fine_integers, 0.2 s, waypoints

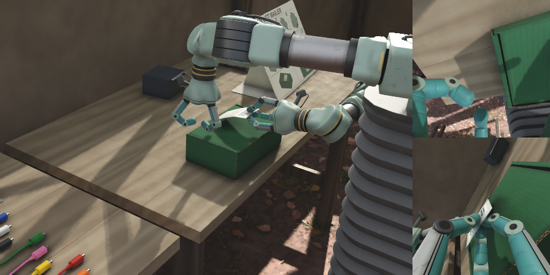R 524 -8 916, 98 -7 -21, -21 1 -98, 0, tips 0 -9 146, 5 2 146, -6 3 146. L 586 157 903, -2 10 -100, 22 -97 -10, 83, tips 0 111 126, 16 -9 108, -16 -10 108. Base. Camera -81 1155 1539, 48 -74 -48, -83 -56 5
52402,-834,91636,-13235,14185,-11550,0,0,-900,14602,525,245,14577,-575,283,14550,58623,15749,90330,-30253,-3344,186,8345,0,11139,12636,1632,-950,10812,-1624,-969,10828,0,0,0

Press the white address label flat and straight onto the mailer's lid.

52349,-1111,90436,-13552,14371,-11306,0,0,282,13902,-938,-561,13560,827,-468,13547,57552,11993,89830,-30283,-2947,151,8381,0,11122,12700,1615,-927,10907,-1656,-941,10821,89,-6,0
